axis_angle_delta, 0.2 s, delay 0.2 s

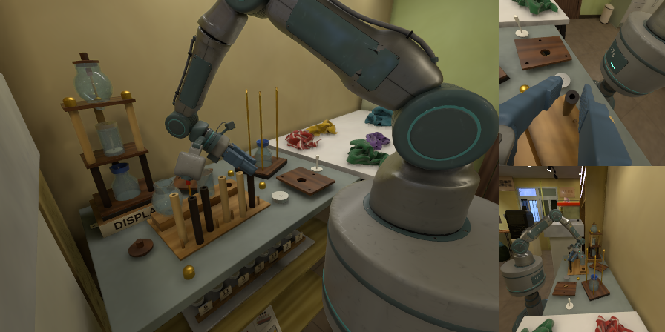R 387 216 153, -28 -72 -64, -94 35 1, 34. Base. Camera -227 411 453, 87 -27 -41, -32 -95 -6

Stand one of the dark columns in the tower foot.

position: 0.3 -0.1 -1.3; rotation: 0.87 -0.50 0.00 0.4; gripper: 3.0
base: 0.0 0.0 0.0
